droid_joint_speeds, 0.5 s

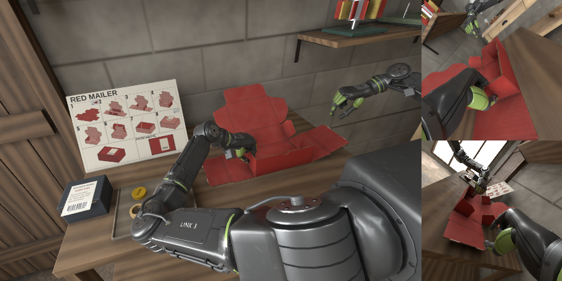R joints 52 58 -36 81 122 -77 -67, 503 -280 961, 15 39 -91, 17 90 41, 17, tips 15 24 124, 15 70 125, 6 43 74, -10 40 66, -22 39 59. L joints 49 44 -48 99 96 -63 -44, 472 97 874, 7 -26 -96, -15 95 -27, 0, tips 16 -39 123, 17 -52 124, 7 -46 62, -10 -43 56, -22 -42 51. Torso joints 358. Base. Camera -64 351 1379, 80 -17 -57, -26 -96 -8

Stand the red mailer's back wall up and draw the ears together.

[0.56, -0.55, -0.41, 0.06, -0.76, -0.04, 0.43, 0.81, 0.000, 0.000, 0.000, 0.001, 0.002, 0.000, 0.000, 0.000, 0.000, 0.000, 0.000, 0.000, 0.000, 0.000, 0.000, 0.00, 0.00, 0.00, 0.00, 0.00, 0.00, 0.00, 1.00, 0.000, 0.000, 0.000, 0.000, 0.000, 0.000, 0.000, 0.000, 0.000, 0.000, 0.000, 0.000, 0.000, 0.000, 0.000, 0.001, 0.000, 0.000, 0.000]
